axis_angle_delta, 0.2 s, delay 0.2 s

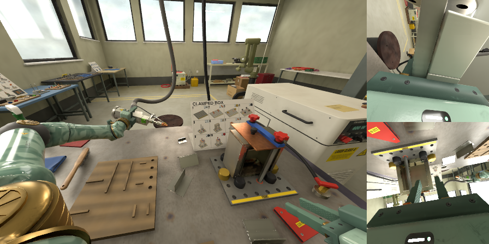R 493 -54 199, 48 67 -57, -81 59 1, 34. L 545 749 197, 86 51 7, 6 -23 97, 48. Base. Head 40 29. Camera 196 60 520, 67 56 -49, 64 -77 0

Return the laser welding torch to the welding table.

right position: -0.1 -0.1 0.0; rotation: 0.88 -0.38 0.29 0.2
left position: 1.1 2.1 -8.1; rotation: -0.46 0.13 0.88 11.2; gripper: 3.7
base: 0.0 0.0 0.0
head: -0.2 0.0
